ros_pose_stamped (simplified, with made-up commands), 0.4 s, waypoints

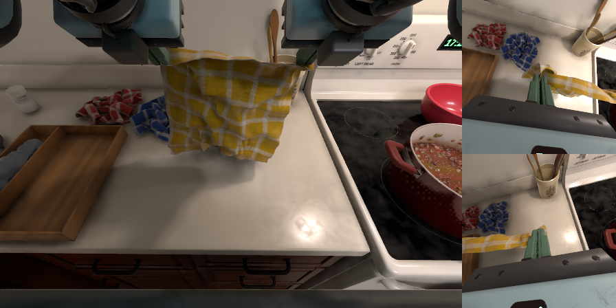R 470 -113 1243, 70 0 -72, 0 -100 0, 1. L 470 110 1244, 69 0 -72, 0 -100 0, 2. Base. Head 0 49. Camera 158 0 1373, 66 0 -75, 0 -100 0
right_pose: {position: {x: 0.4700, y: -0.1134, z: 1.2432}, orientation: {x: 0.927, y: -0.001, z: 0.375, w: 0.002}}
right_gripper: {position: 0.0012}
left_pose: {position: {x: 0.4703, y: 0.1096, z: 1.2440}, orientation: {x: -0.928, y: -0.001, z: -0.372, w: 0.001}}
left_gripper: {position: 0.0022}
base: {forward: 0.0000, left: 0.0000, turn_left: 0.000}
head: {pan: 0.000, tilt: 0.849}

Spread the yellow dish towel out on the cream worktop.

right_pose: {position: {x: 0.4700, y: -0.1136, z: 1.2494}, orientation: {x: 0.925, y: -0.001, z: 0.380, w: 0.001}}
right_gripper: {position: 0.0000}
left_pose: {position: {x: 0.4701, y: 0.1095, z: 1.2496}, orientation: {x: -0.926, y: 0.000, z: -0.377, w: 0.001}}
left_gripper: {position: 0.0000}
base: {forward: 0.0000, left: -0.0001, turn_left: 0.000}
